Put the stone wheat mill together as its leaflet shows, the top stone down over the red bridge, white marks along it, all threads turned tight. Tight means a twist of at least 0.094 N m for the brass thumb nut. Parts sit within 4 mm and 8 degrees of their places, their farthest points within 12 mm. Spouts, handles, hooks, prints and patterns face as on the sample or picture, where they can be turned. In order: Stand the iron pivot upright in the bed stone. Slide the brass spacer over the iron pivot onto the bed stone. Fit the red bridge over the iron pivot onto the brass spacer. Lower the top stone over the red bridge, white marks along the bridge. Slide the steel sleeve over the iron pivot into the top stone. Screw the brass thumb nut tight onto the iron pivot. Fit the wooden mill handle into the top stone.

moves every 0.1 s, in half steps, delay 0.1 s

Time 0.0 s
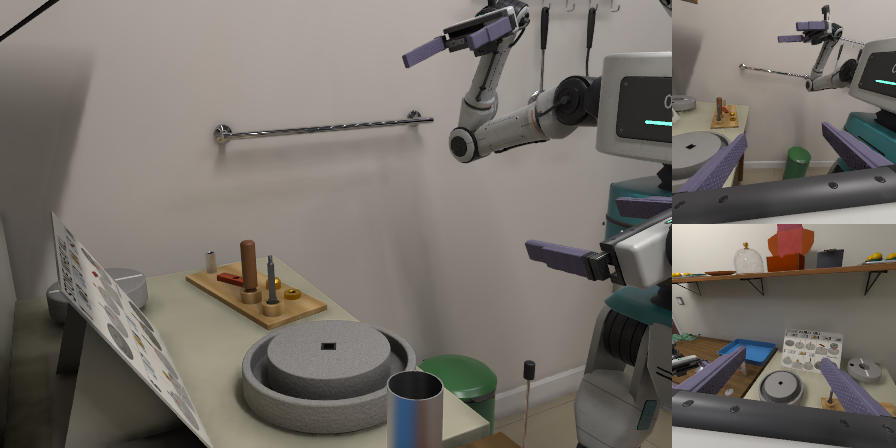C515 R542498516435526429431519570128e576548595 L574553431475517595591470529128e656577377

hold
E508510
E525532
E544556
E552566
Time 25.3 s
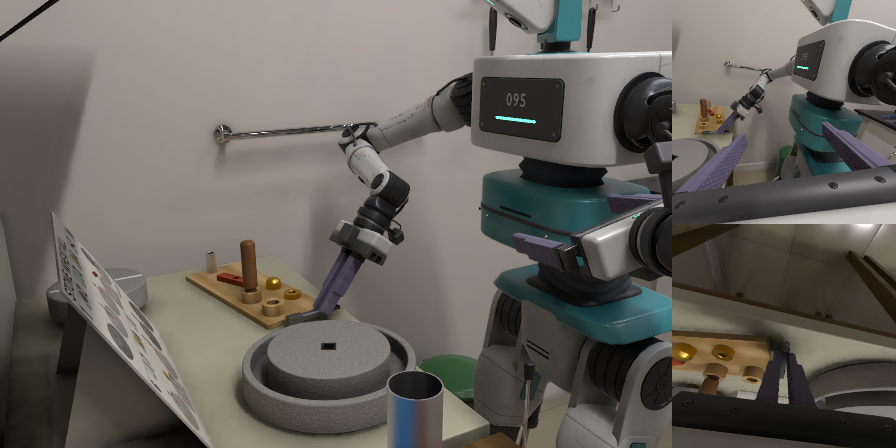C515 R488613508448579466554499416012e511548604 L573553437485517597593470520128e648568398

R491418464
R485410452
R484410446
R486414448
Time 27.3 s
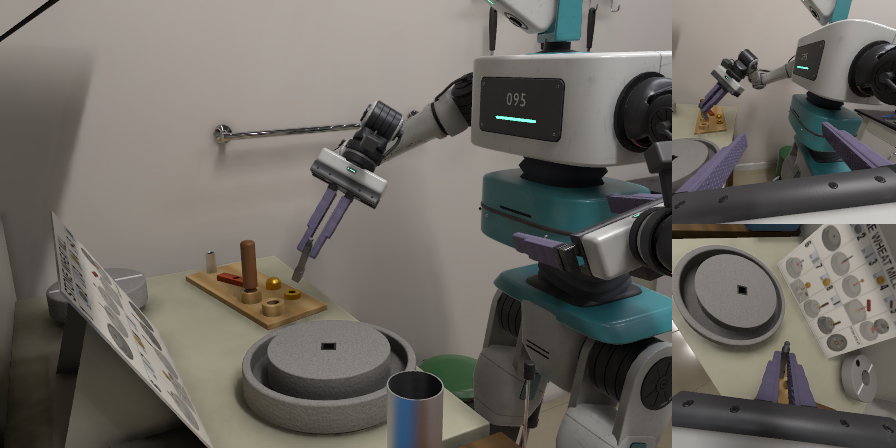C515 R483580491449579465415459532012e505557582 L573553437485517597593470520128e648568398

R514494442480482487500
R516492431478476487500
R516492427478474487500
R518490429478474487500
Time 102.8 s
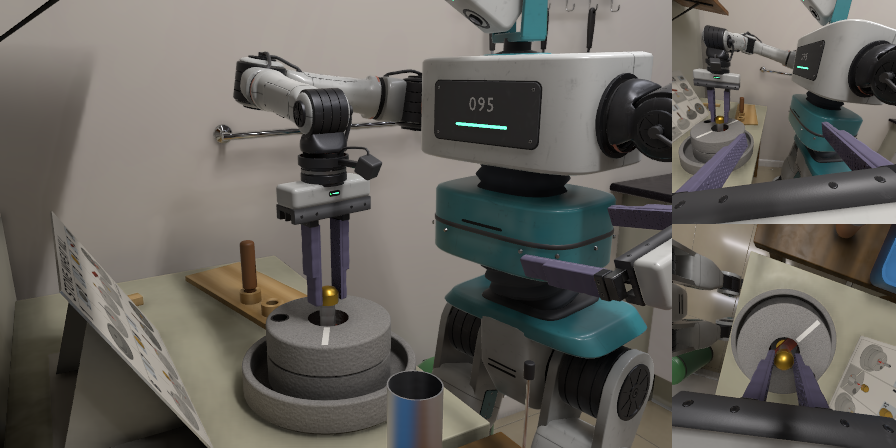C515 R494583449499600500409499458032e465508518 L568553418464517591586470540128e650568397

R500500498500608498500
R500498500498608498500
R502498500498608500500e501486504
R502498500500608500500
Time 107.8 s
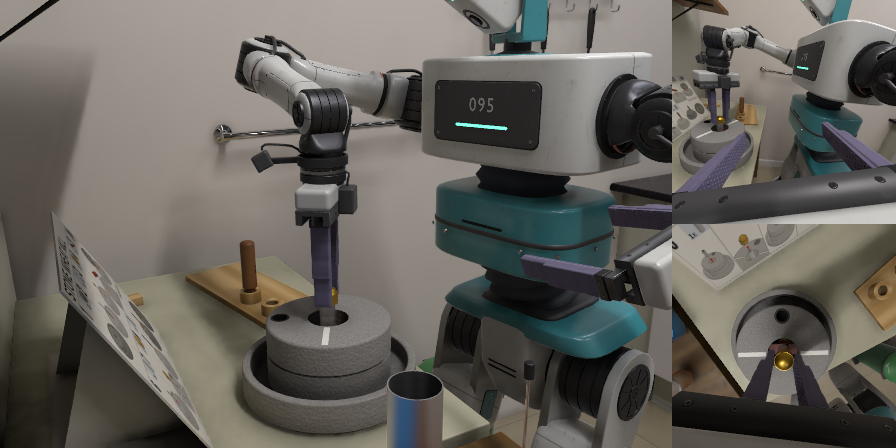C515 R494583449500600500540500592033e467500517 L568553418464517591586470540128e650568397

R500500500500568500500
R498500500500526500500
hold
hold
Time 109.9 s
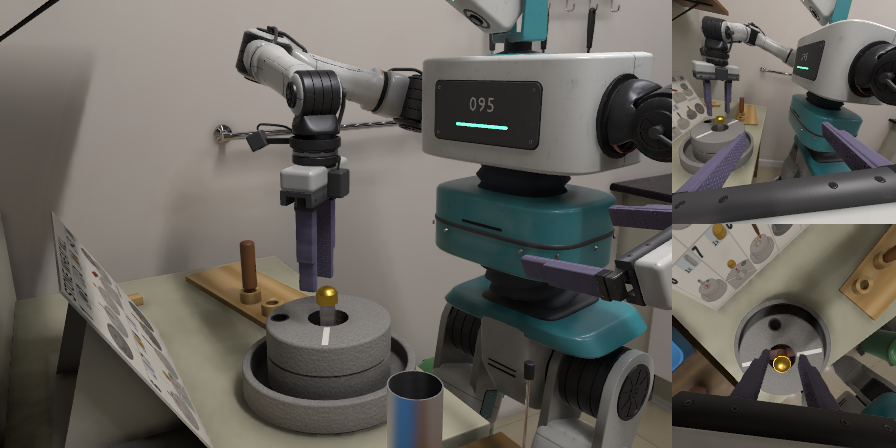C515 R488577452496600501538500593049e467497520 L568553418464517591586470540128e650568397

R419498570510512520500
R428506584510512520500
R439506592512512523500
R446506595512512523500e499488555
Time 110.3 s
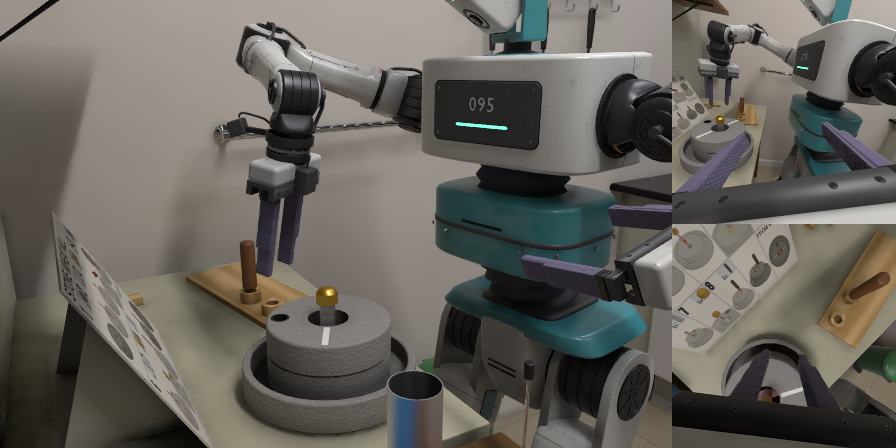C515 R471577468481598510546500589049e465495531 L568553418464517591586470540128e650568397

R450506596512512521500e501490555
R452508599513512519500e501498555
R453508601515512519500e502502553
R461508602514512521500
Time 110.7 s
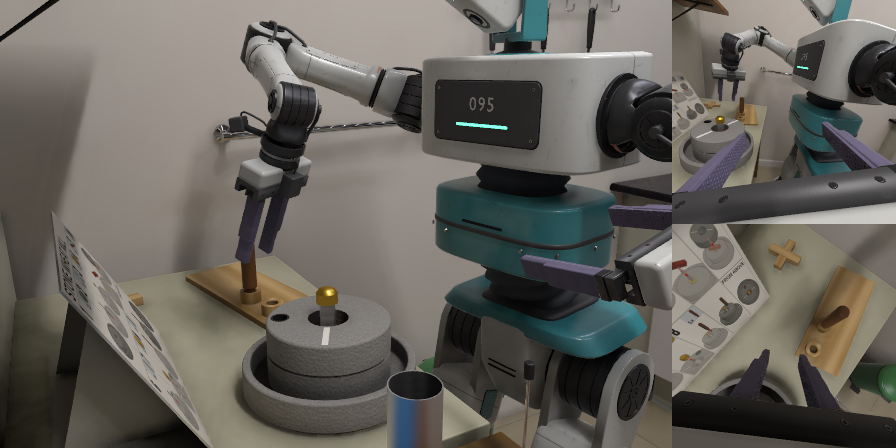C515 R460578490468592520554500584049e465493544 L568553418464517591586470540128e650567397

R473510603515512519500
R488512602515512519500
R502512594515512517500
R510512573512510513500
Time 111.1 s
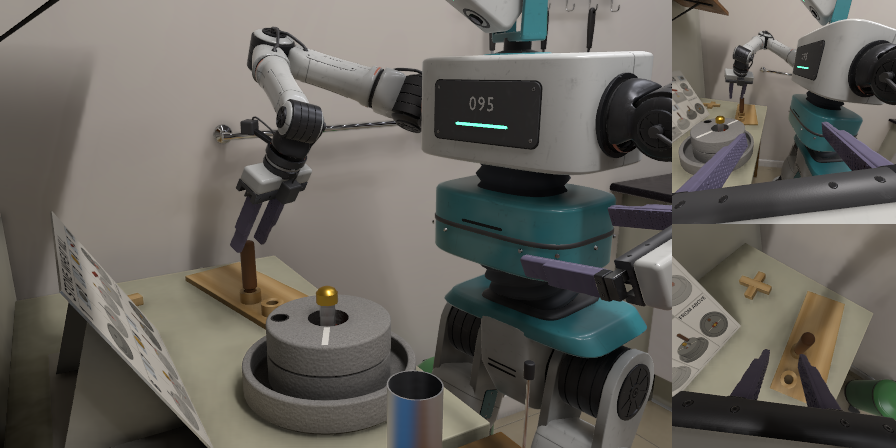C515 R456581514456583534562500579049e466496558 L568553418464517591586470540128e650567397

R513508549508506510500e502502511
R509504526
hold
hold
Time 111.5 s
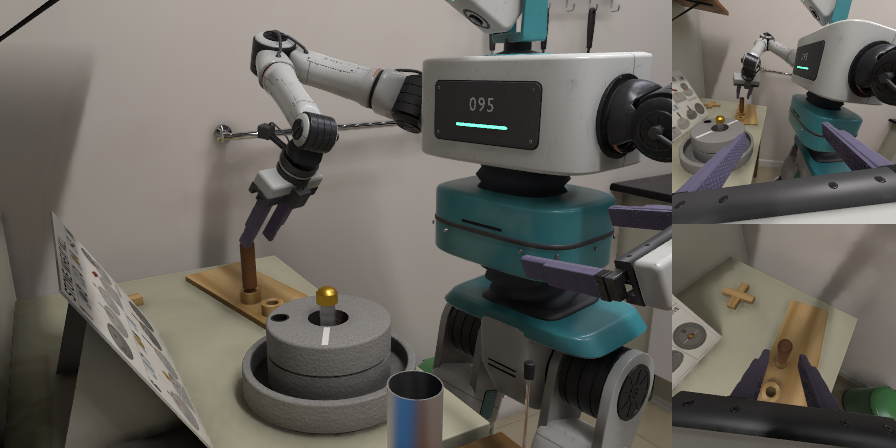C515 R458582521453580538564501577049e466497560 L568553418464517591586470540128e650568397

hold
hold
R493512505
R486524511e497522514
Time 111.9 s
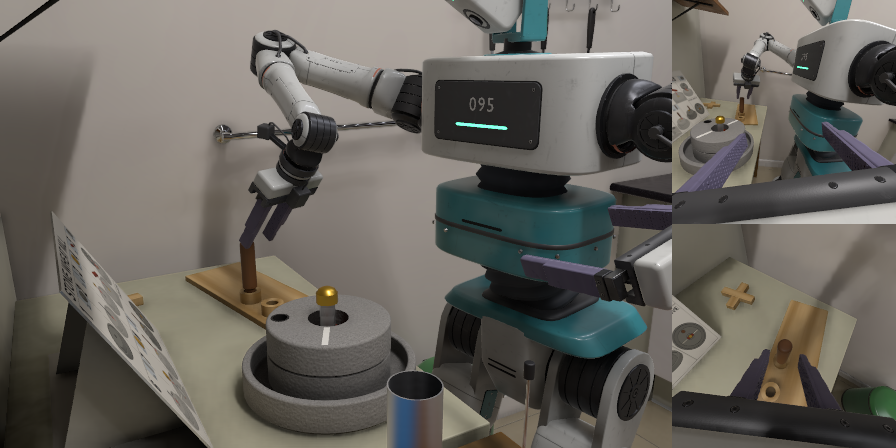C515 R458582521454580538564500577049e466497560 L568553418464517591586470540128e650568397

R482534517e496540522
R480536518e497548526
R478538518e498546528
R478536518500500500500e501544527
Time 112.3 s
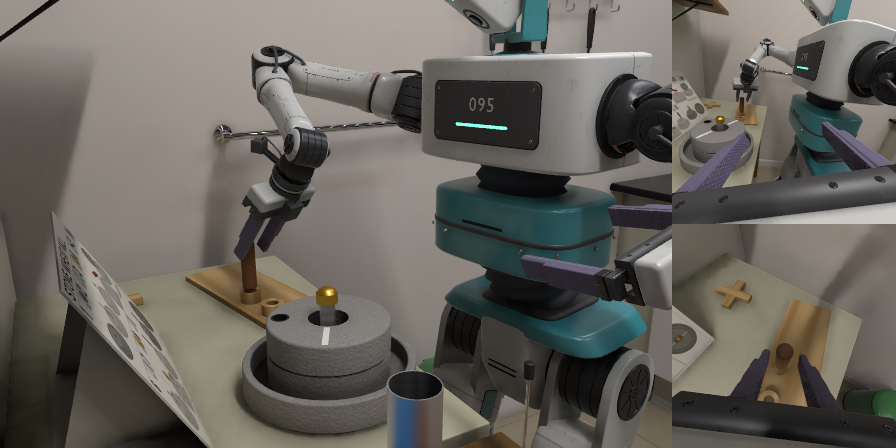C515 R453591525454580539564500577049e466506566 L568553418464517591586470540128e650568397

R483532515e502538523
R486526511e503526517
R493514507e502510509
hold
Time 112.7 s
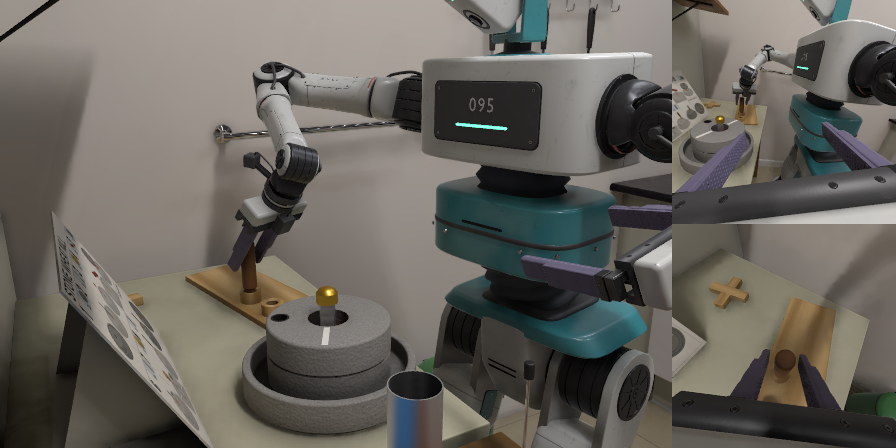C515 R450596528454580539564500577049e466512569 L568553418464517591586470540128e650568397

R500500500
R500500500500500500460
R500500500500500500460
R500500500500500500460
hold
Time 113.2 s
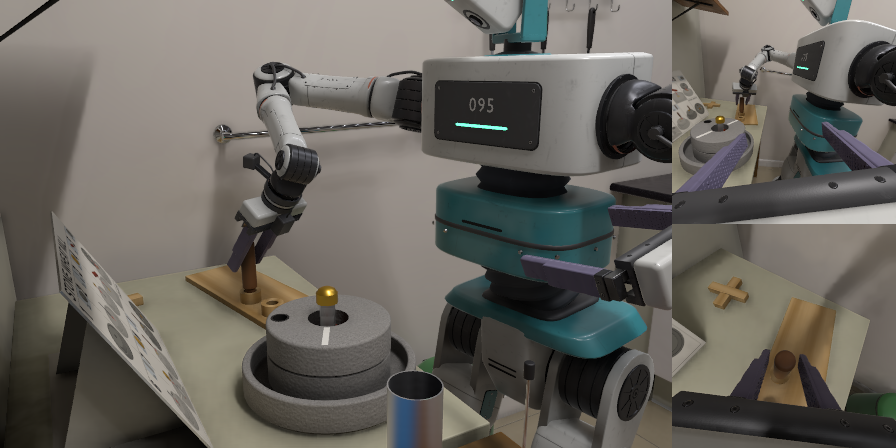C515 R450596528454580539564500577037e466512569 L568553418464517591586470540128e650568397

R500500500500500500464
hold
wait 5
R500480500
R500458498500498500500
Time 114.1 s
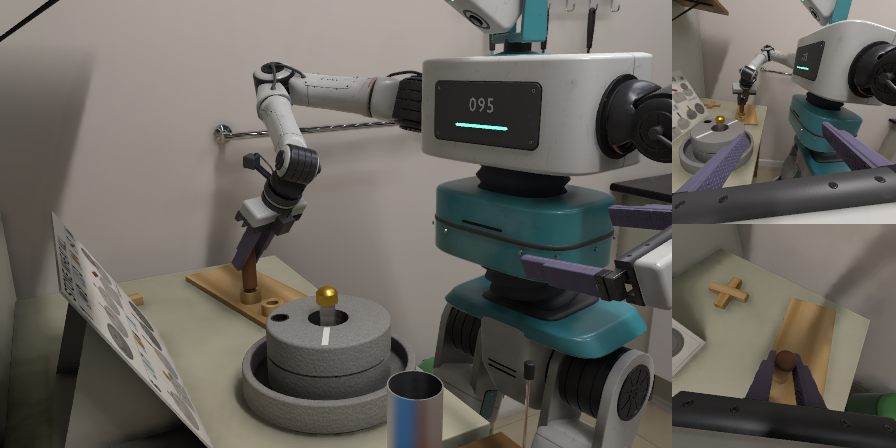C515 R450596528454580539564500577028e466512569 L568553418464517591586470540128e650568397

R502434492500488500500
R502416482500476500500
R507414463500468500500
R513424443502464500500e502458482
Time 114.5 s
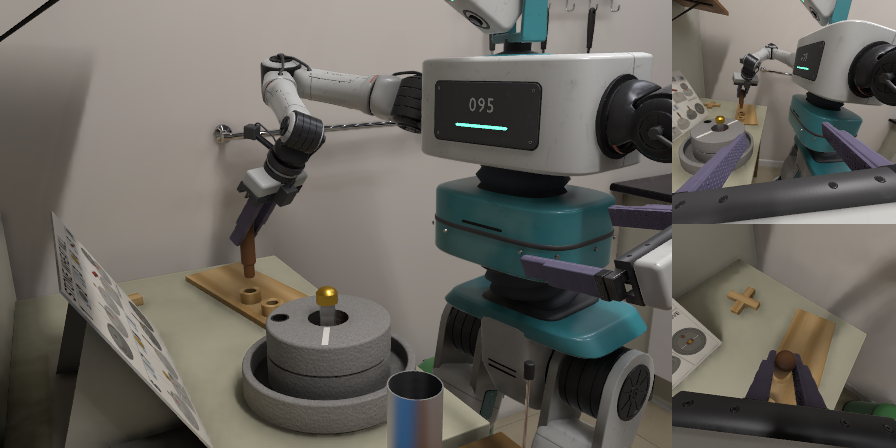C515 R450580525450580532554500584028e469508574 L568553418464517592586470540128e650568397

R520444420502464500500
R525464407500464500500
R526478401500464500500
R526484399500464500500e488466426
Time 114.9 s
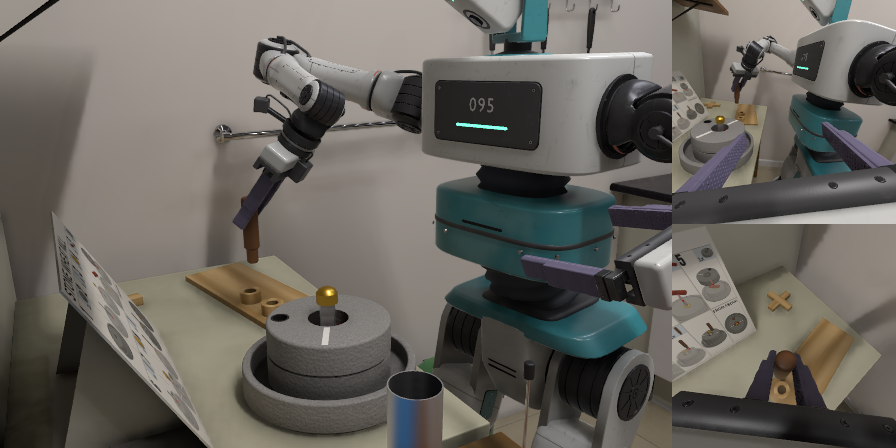C515 R455569507442580518529500596028e467500566 L568553418464517592586470540128e650568397

R528486398498462500500
R530484398498462500500
R530484398498464500500
R530486398498464500500e503482435
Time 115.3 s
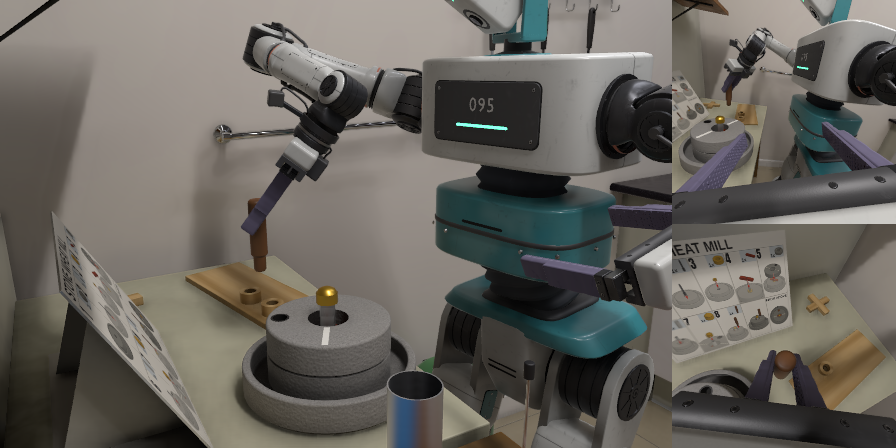C515 R462566482440580499498500600028e465493545 L568553418464517591586470540128e650568397

R530488398500462500500e506482440
R530488398500462500500e505490444
R530496400498464500500e505498446
R528506408498466500500e506502450
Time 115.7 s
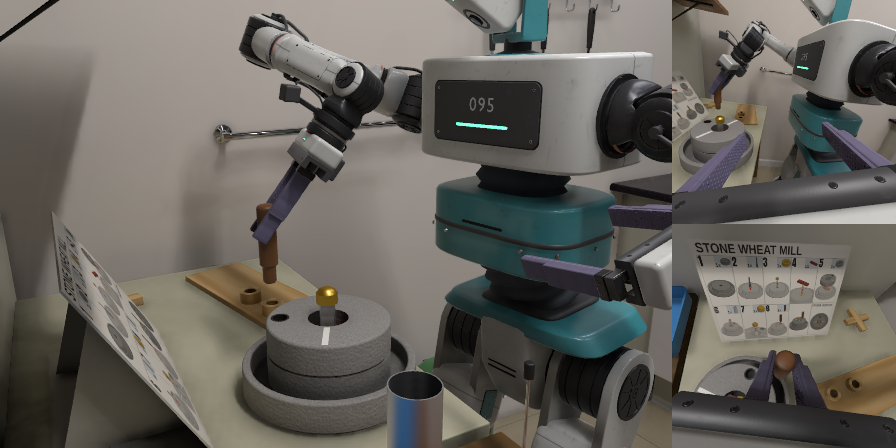C515 R469564460442580483471499596028e467490532 L568553418464517591586470540128e650567397

R525512427498472500500
R516512448498480500500
R507506473498490500500
R504502493500496500500
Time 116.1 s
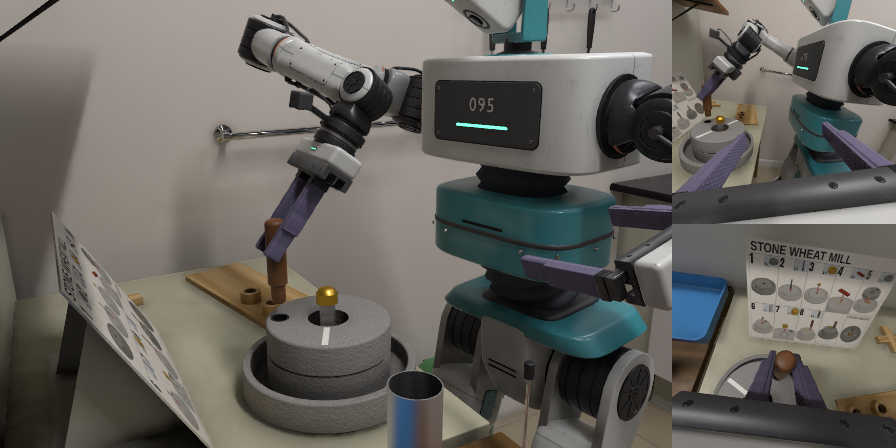C515 R473566448446580474457500590028e467492525 L568553418464517591586470540128e650568397

hold
hold
R498514502
R498528502
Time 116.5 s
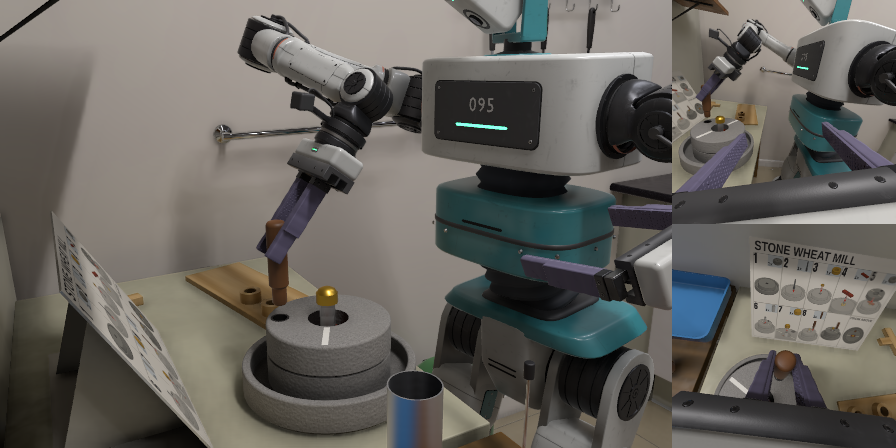C515 R473567448446580474456500590028e467492525 L568553418464517591586470540128e650568397

R498532500
R500526500
R500522500
R502520500
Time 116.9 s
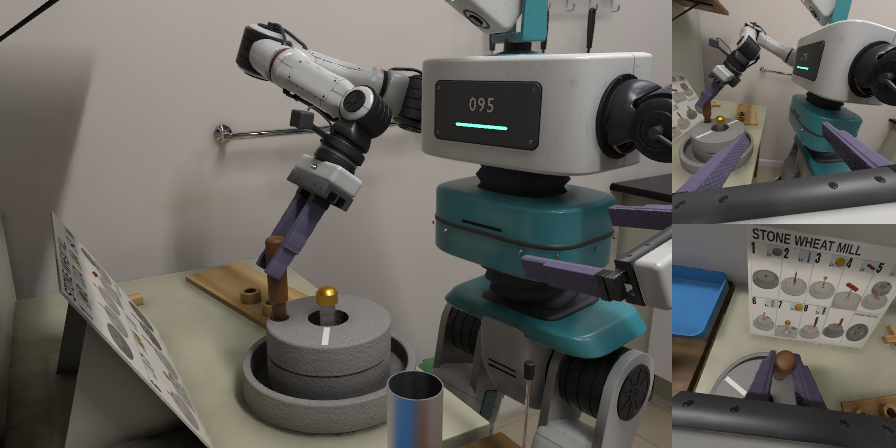C515 R472572448446580474456500590028e467495523 L568553418464517591586470540128e650568397

R502516502
R502516502
hold
hold
R500526502
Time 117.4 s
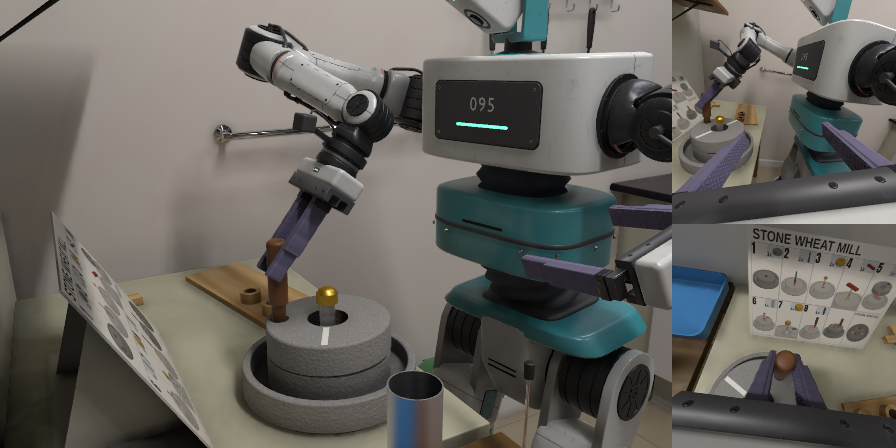C515 R473573448445579473456500590028e466496523 L568553418464517591587470540128e650568397

R500536502
R500544502
R500550502e496518491
R498556502
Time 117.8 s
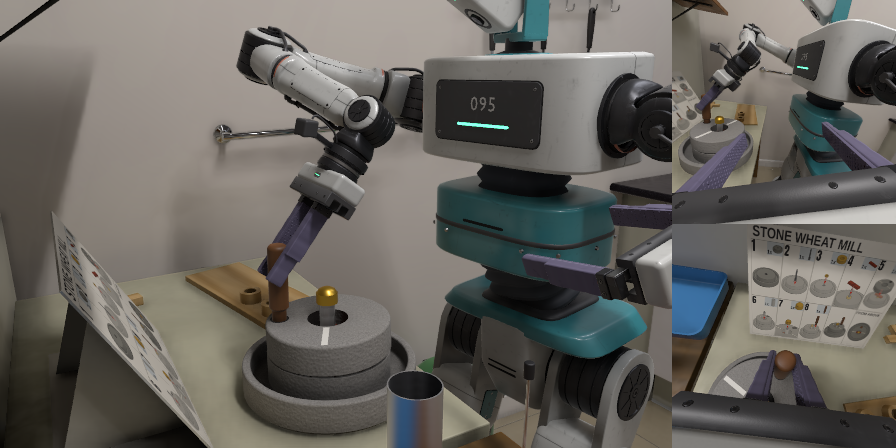C515 R473576448444578473456500590028e466497522 L568553419464517591587470540128e650567397

R498554502
R498544502
hold
hold
R500530502501500496500
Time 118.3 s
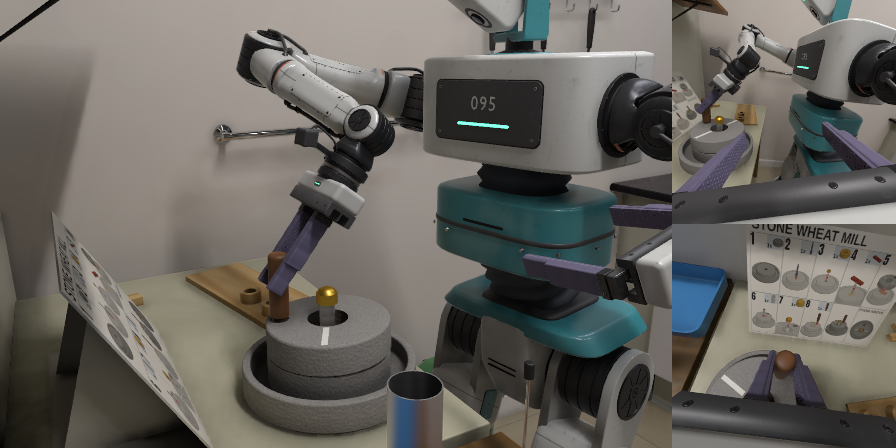C515 R473578448444579473456500590028e466499521 L568553419464517591587470540128e650567397

R500518502
R500508502500500498500
R500498502
R500496502
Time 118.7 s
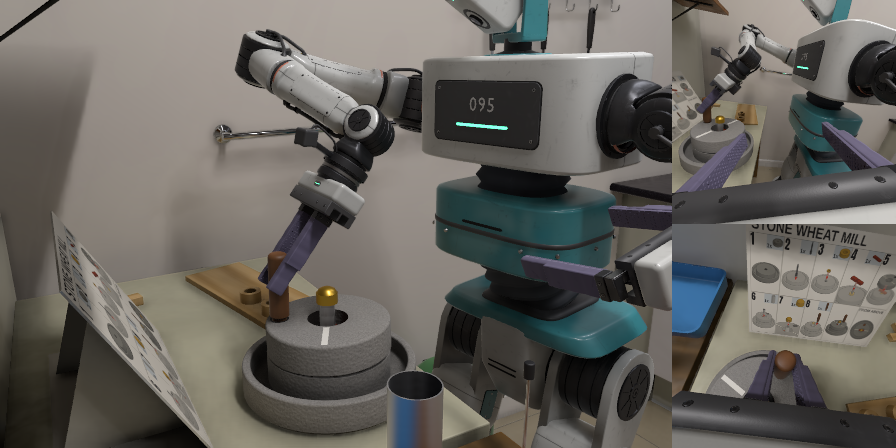C515 R473577448444579473456500590028e466498521 L568553418464517591586470540128e650568397

hold
hold
R500498502500500500527
hold
hold
